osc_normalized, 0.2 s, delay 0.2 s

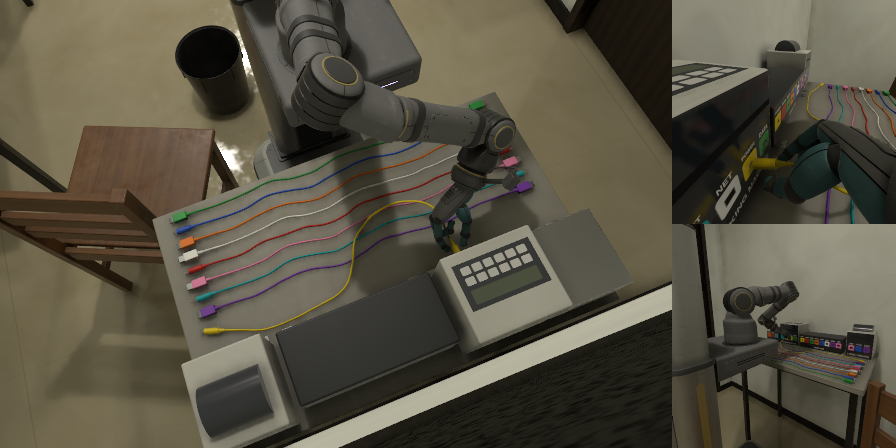R 521 98 56, 67 0 -75, -5 -100 -4, 9, tips 13 24 104, 13 55 105, 5 36 59. Base. Camera 732 -175 974, -34 9 -94, 37 93 -5

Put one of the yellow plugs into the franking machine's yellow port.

[-0.026, -0.008, 0.000, 0.133, -0.011, 0.026, 0.71, 0.000, 0.000, 0.000, 0.000, 0.000, 0.000, 0.001, 0.002, 0.008, 0.000, 0.000, 0.000]
